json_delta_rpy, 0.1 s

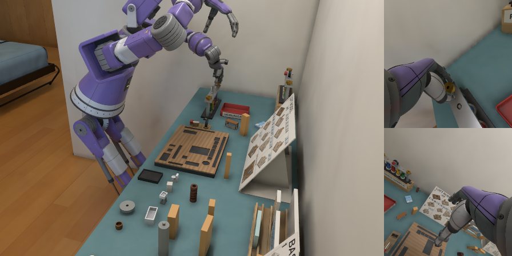R 462 -26 1304, 0 0 -100, 100 0 0, 96, tips 15 -12 123, 21 106 124, 4 106 125, -13 107 122. L 398 451 922, 0 0 -100, -12 -99 0, 28, tips 15 -24 125, 24 -67 126, 6 -68 125, -10 -41 65. Base. Camera 676 -1297 1552, -20 86 -47, 96 26 6

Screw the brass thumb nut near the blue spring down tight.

{"left": {"position": {"x": 0.0, "y": 0.4, "z": -0.3}, "rotation": {"roll": 0.0, "pitch": -0.1, "yaw": -4.5}, "grip": 0.08, "thumb": {"thumb_x": 1.1, "thumb_y": -10.8, "thumb_z": -3.4}, "index": {"index_x": -0.6, "index_y": 5.4, "index_z": -1.1}, "middle": {"middle_x": 0.0, "middle_y": 5.4, "middle_z": -1.6}, "ring": {"ring_x": 0.0, "ring_y": 0.0, "ring_z": -1.5}}}
